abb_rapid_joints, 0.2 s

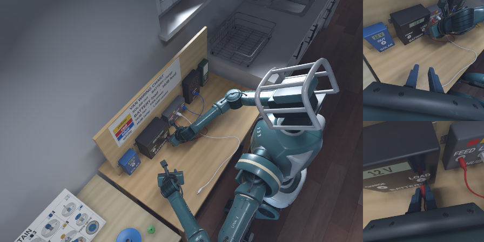R joints 71 -10 -98 58 -145 67 82, 580 113 69, 64 0 -77, 3 -100 2, 12. L joints 82 98 -90 124 -72 45 -34, 394 323 217, 45 -50 -74, -76 -66 -1, 25. Torso joints 451. Base. Camera 6 647 1314, 39 -44 -81, -81 -58 -7
T_ROB_R: MoveAbsJ [70.6,-9.8,-97.7,58.3,-145.2,67.4,82.1], vmax, fine, tool0;
T_ROB_R: g_MoveTo 11.6;
T_ROB_L: MoveAbsJ [82.4,98.4,-90.3,123.9,-71.9,45.1,-33.8], vmax, fine, tool0;
T_ROB_L: g_MoveTo 24.8;
Set_torso [450.9];
Set_base [0.0,0.0,0.0];

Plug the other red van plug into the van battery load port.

T_ROB_R: MoveAbsJ [70.7,-10.4,-97.5,56.0,-144.9,66.1,80.9], vmax, fine, tool0;
T_ROB_R: g_MoveTo 0.2;
T_ROB_L: MoveAbsJ [82.4,98.4,-90.3,123.8,-71.8,45.1,-33.8], vmax, fine, tool0;
